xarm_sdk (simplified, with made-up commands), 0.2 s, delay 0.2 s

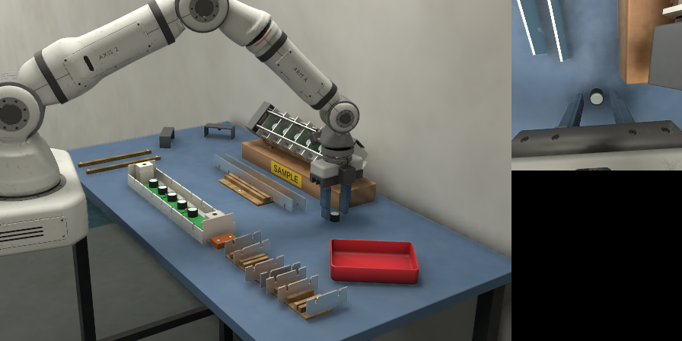R 704 -85 23, 0 0 -100, 98 21 1, 41. Base. Camera 35 -1371 670, 33 87 -36, 94 -35 0
arm.set_servo_cartesian([704.0, -85.0, 23.4, 179.7, -0.1, 102.3])
arm.set_gripper_position(319)
base.move(0.0, 0.0, 0.0)

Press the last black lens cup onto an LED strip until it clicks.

arm.set_servo_cartesian([704.4, -84.9, 15.7, 179.6, -0.1, 102.3])
base.move(0.1, 0.0, 0.0)
